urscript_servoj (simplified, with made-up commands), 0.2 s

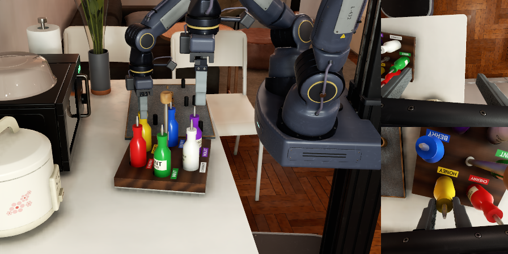R joints -35 61 -11 73 -10 57 19, 517 49 896, 0 0 -100, -27 96 0, 26. L joints 0 -2 -16 99 -20 78 -12, 349 383 1110, 0 0 -100, 0 100 0, 110. Torso joints 529. Base. Camera 348 1308 1474, 2 -90 -44, -100 -3 2
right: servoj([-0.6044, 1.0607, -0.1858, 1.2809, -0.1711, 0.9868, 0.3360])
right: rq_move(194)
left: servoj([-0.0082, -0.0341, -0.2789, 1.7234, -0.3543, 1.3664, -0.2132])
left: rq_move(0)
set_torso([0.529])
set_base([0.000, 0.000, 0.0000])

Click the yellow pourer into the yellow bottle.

right: servoj([-0.6039, 1.0619, -0.1859, 1.2795, -0.1713, 0.9868, 0.3359])
right: rq_move(162)
left: servoj([-0.0079, -0.0338, -0.2792, 1.7242, -0.3542, 1.3652, -0.2133])
set_base([0.000, 0.000, 0.0001])
